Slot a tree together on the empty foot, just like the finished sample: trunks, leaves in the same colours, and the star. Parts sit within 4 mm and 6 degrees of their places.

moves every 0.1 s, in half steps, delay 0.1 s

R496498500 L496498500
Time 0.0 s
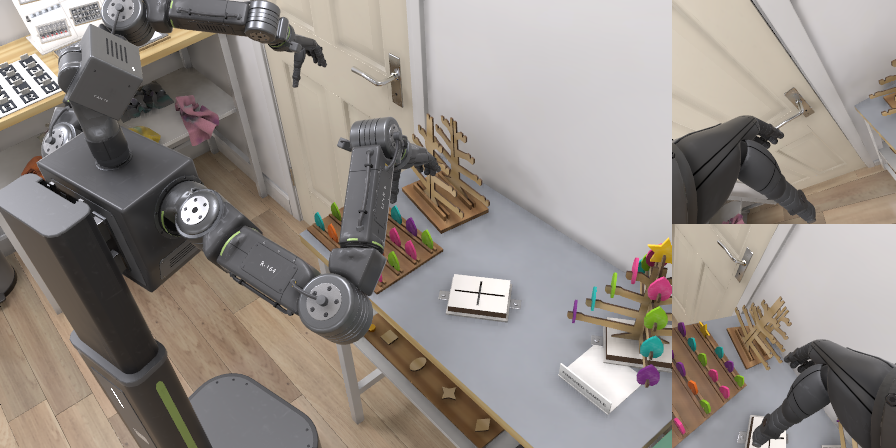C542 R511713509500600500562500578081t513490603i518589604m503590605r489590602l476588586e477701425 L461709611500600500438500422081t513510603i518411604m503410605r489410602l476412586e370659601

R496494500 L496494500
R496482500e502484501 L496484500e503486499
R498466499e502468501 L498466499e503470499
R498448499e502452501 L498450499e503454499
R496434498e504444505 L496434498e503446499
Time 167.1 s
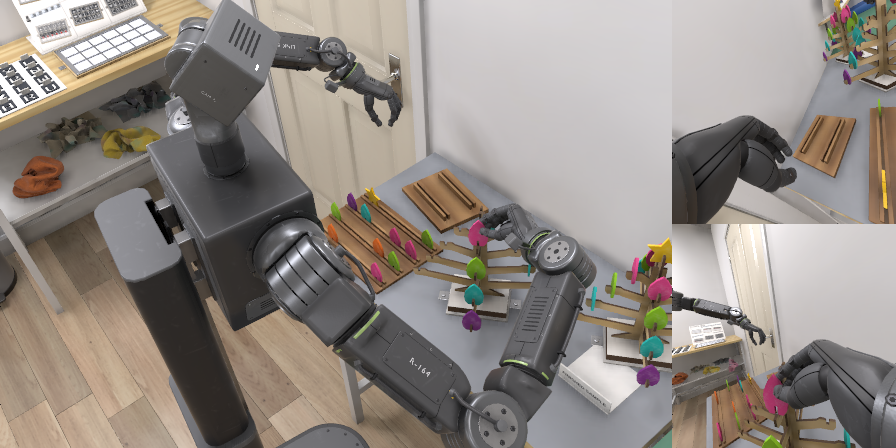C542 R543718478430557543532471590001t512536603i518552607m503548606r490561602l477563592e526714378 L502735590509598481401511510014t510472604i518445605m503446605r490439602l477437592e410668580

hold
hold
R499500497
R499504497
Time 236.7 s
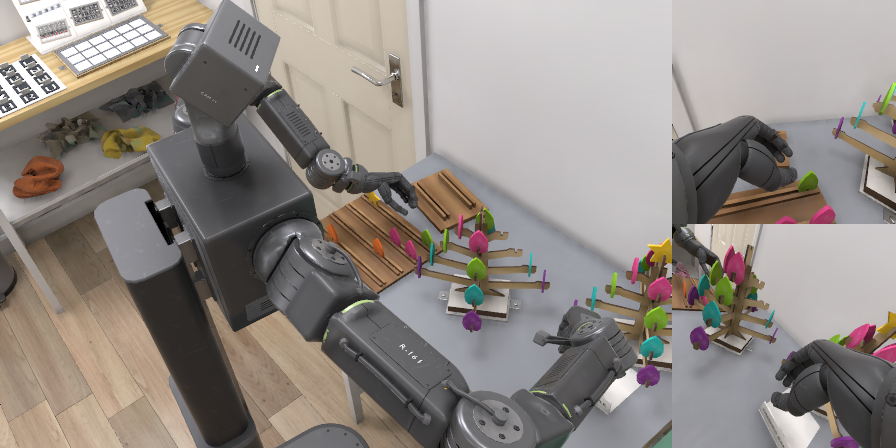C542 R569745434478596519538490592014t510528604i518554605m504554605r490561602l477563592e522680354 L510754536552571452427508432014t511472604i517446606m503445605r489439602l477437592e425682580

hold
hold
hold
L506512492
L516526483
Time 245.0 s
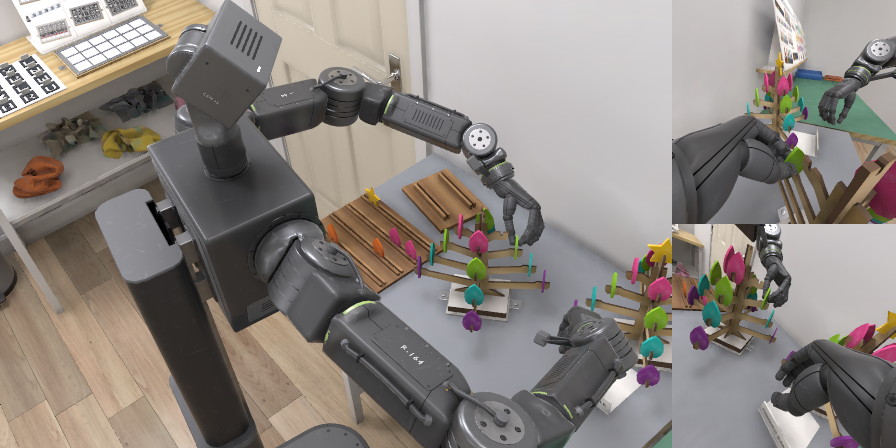C542 R569745433478596519538490592014t510528604i518554605m504554605r490561602l477563592e522680354 L560736487478571433406503534000t512467605i518454605m504455605r489439602l477437592e480689551

Lt498508501i500494500m500493500
Lt498516500i499494500
Lt499514500i499494500m501493499
Lt499507500i500494500m500493500
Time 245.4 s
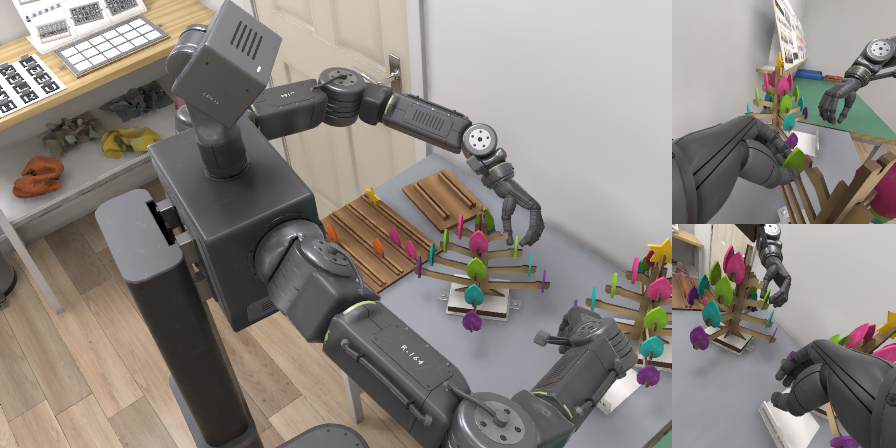C542 R569745433478596519538490592014t510528604i518554605m504554605r490561602l477563592e522680354 L560737487478571433406503534015t511476605i518449605m504449605r489439602l477437592e480689551

Lt500497499i500496500m500496500
Lt500493499i500498500m499498501
Lt500493499
hold
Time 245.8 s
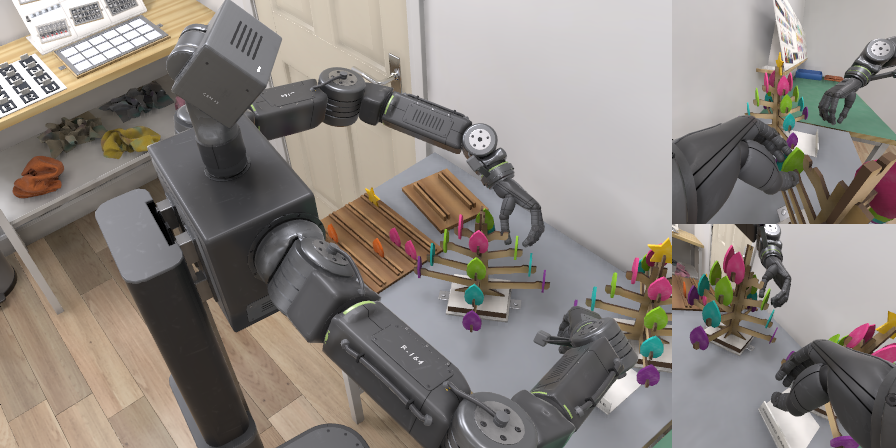C542 R569745433478596519538490592014t510528604i518554605m504554605r490561602l477563592e522680354 L560737487478571433406503534019t511476605i517445605m504445605r489439602l477437592e480689551

Li500501500m500501500
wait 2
L500486513
L502472526
L503456545496494498500
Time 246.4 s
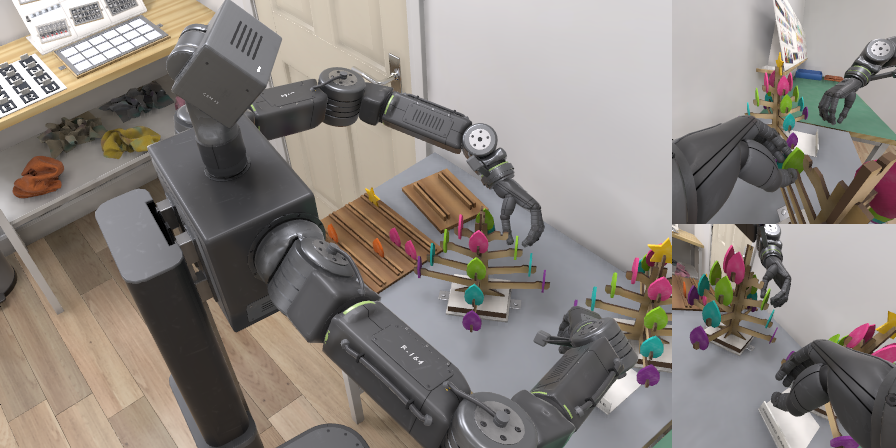C542 R569745433478596519538490592014t510528604i518554605m504554605r490561602l477563592e522680354 L560736488478571433406503534015t510473604i517446605m504446605r489439602l477437592e480688551

L501444557493488496500
L493442564489476492500
L484446564485468490500
L471454559481462488500e428482568
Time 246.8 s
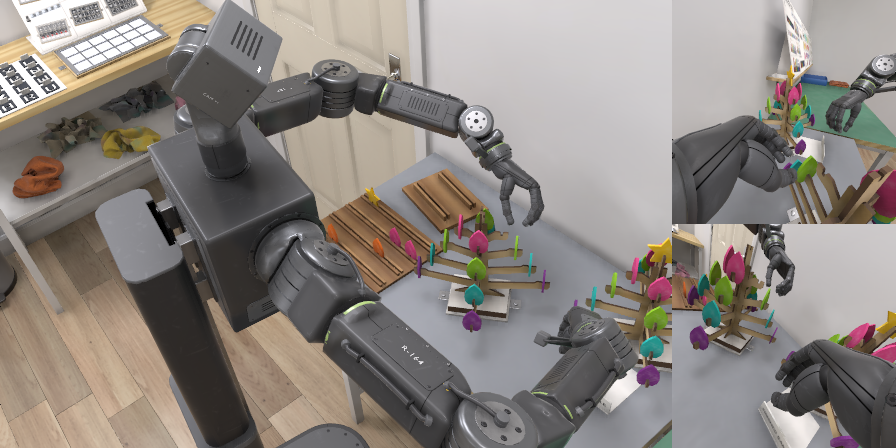C542 R569745433478596519538490592014t510528604i518554605m504554605r490561602l477563592e522680354 L561729495483569430404505528015t510473604i517446605m504446605r489439602l477437592e476686556

L460460554481458488500e422486565
L451472546481456488500e417484563
L441482539481456488500e416488555
L433492532480458487500e420482548
